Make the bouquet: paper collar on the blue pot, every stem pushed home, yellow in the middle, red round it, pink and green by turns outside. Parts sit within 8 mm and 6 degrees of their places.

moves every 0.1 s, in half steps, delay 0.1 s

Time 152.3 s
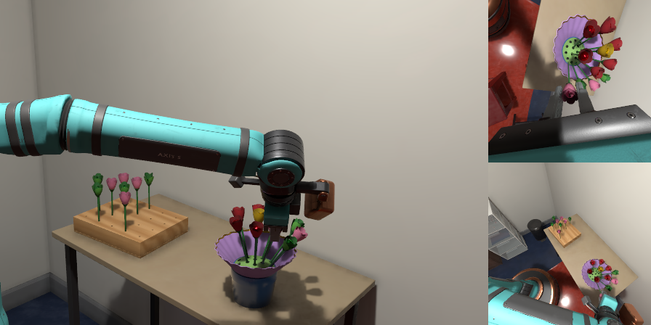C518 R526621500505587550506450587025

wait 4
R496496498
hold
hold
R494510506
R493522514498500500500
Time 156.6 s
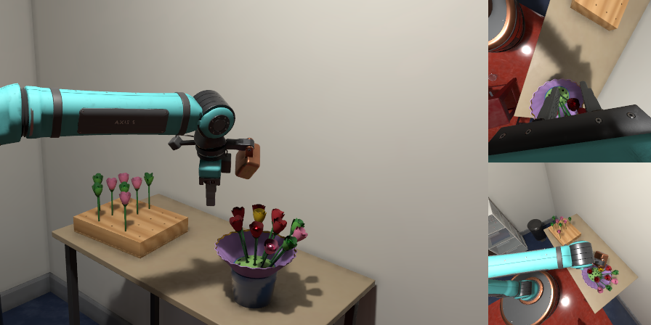C518 R487619540502595531498469595039

R392506604488494502500
R394510604486492501500
R393514603486492501500
R392518604486492499500
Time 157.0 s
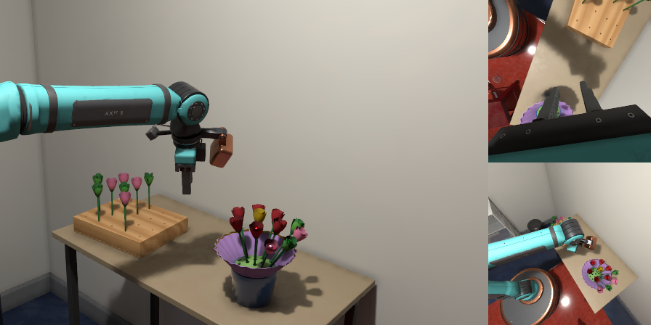C518 R471619555501597524495476597039

R393522603486494499500
R394526602486494501500
R395530601486494501500
R394532603488494501500
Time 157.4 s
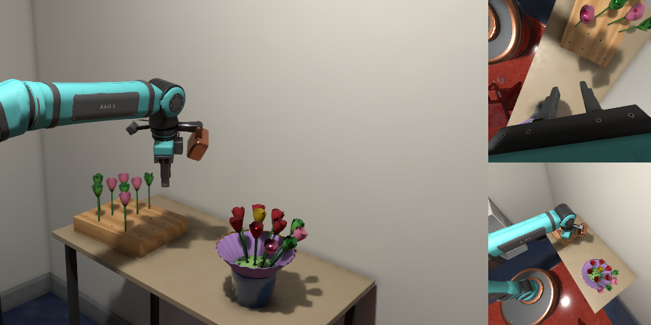C518 R455623571501599516492484598039

R395534602488494501500
R395534601488494501500
R396534601486494500500
R397534600486494500500
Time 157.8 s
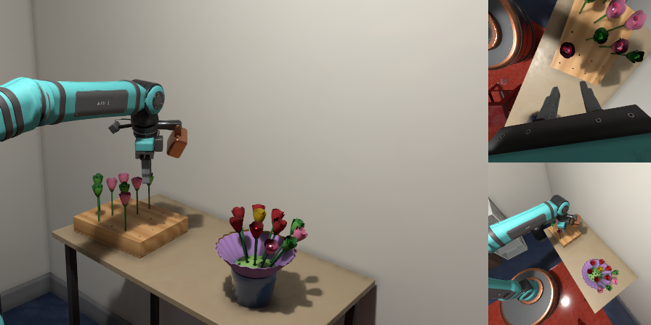C518 R440628587501600509489491599039

R406532591488494500500
R419528578490496501500
R442518554
R464510535496498501500
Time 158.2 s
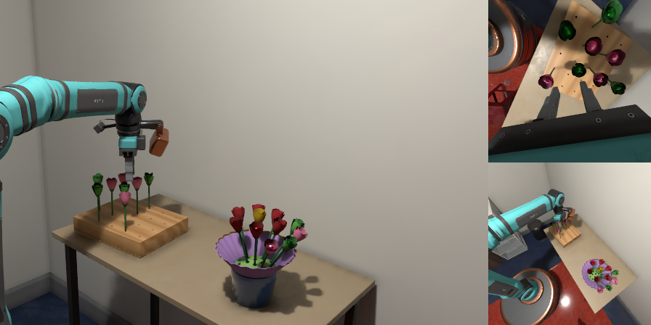C518 R425633601501600502486498599039

hold
hold
hold
R498498500
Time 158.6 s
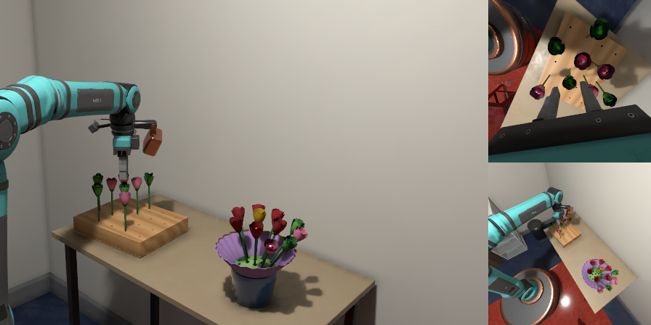C518 R421635606500600500485500599039

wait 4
R503498496
hold
hold
hold
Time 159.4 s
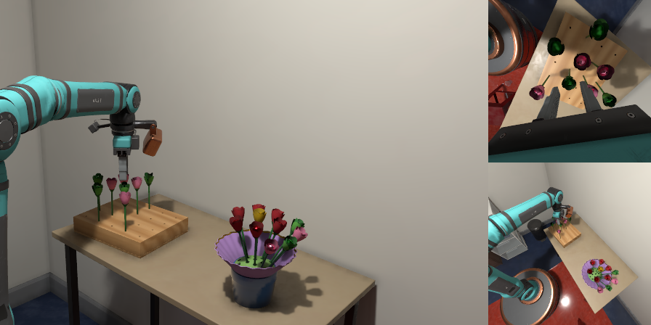C518 R421635606500600500485500599039

hold
R500516498500500500497
R500534498
R500556498
R500564498
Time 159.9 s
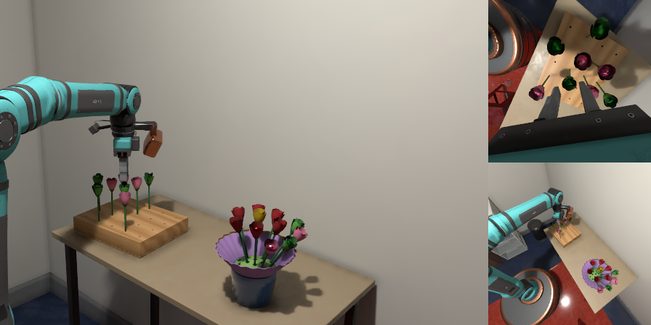C518 R421636606500600500485500599036

R498554498
R498538498
hold
R500506498502500500500
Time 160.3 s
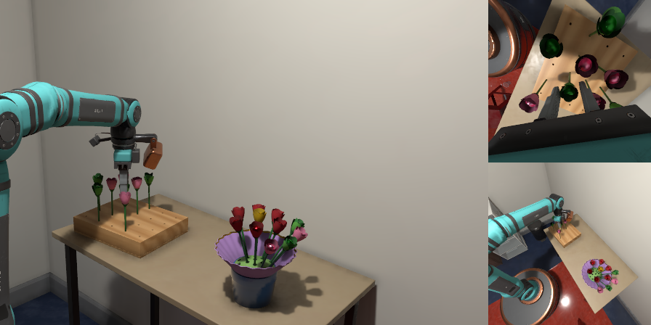C518 R421645606500600500485500599036

hold
R500498498500500500497
R500498498500500500500
hold
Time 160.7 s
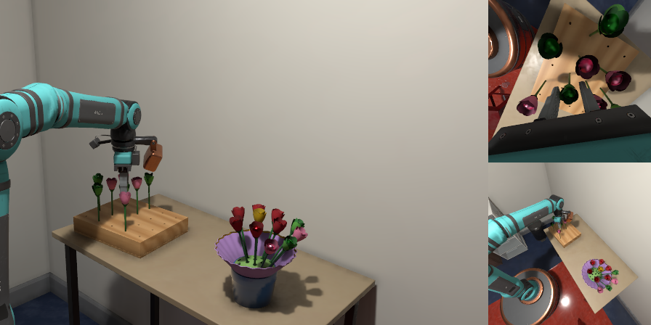C518 R421646606500600500485500599036

R500498498500500500497
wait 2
R498494498500500500497
R498472498
R498442498
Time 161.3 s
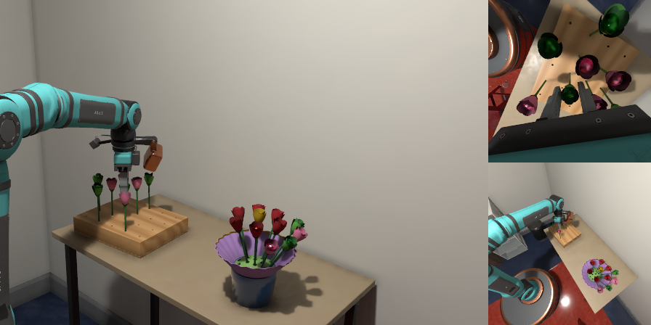C518 R421647606500600500485500599031

R500404498500500500497
R503374496
R508358489502500500500
R518358474504498499497
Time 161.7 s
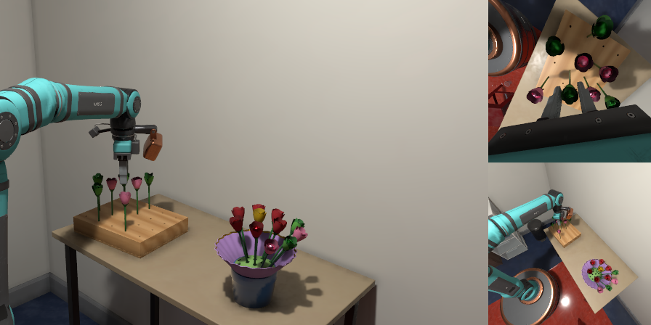C518 R421636606500600500485500599030

R541388444509498497500
R562424413511496496500
R581456388513496496500
R588476377515494494497
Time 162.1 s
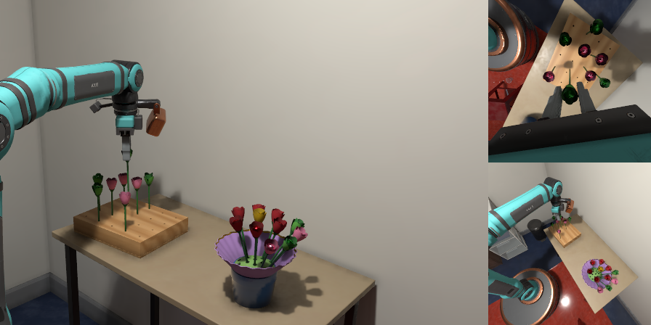C518 R426617600501600503484497599028

R591482376515494495500
R593486375516494493500
R593486374516496493500
R593486373516496493500
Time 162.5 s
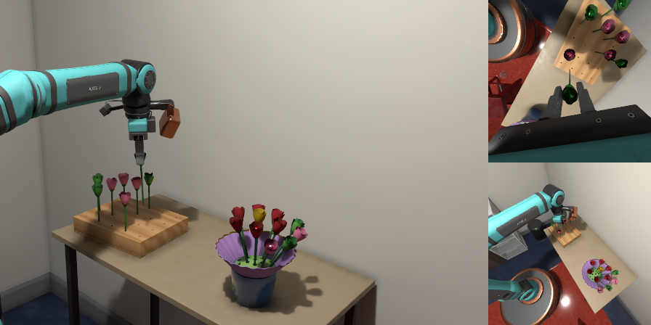C518 R439614581503599511481490598027

R590484373516496493497
R592484374514496491500
R591484374515494491500
R593484373515494491500
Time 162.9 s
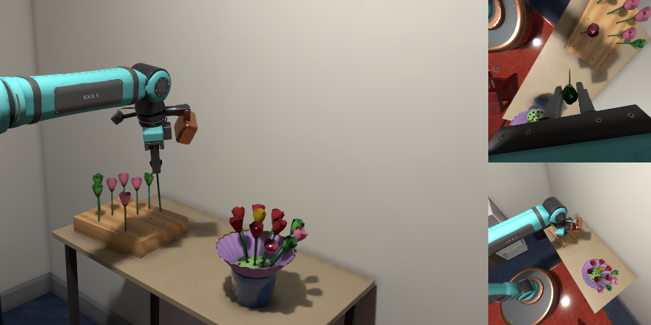C518 R453612563505598520478482596026

R593484374515494492500
R592486373515496492500
R592484374515496492500
R592484374515496492500
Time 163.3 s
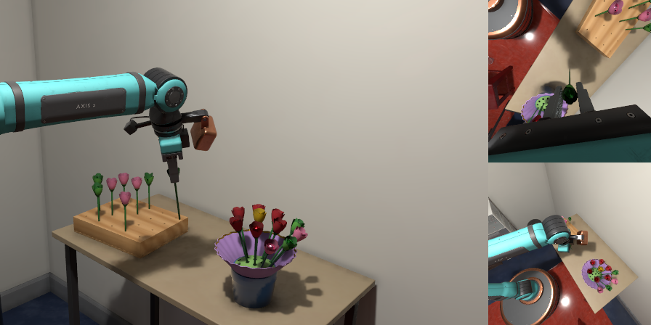C518 R467610544508596528474475593026

R592484373515494493500
R592484374515494493500
R593484373514496492497
R594486374514496493500
